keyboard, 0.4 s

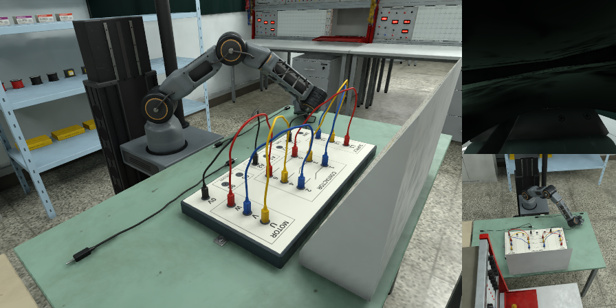R 279 409 1158, 1 50 87, -100 0 1, 22. Base. Camera 431, -2 46 89, 100 5 0

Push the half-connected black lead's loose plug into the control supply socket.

> r2 x22
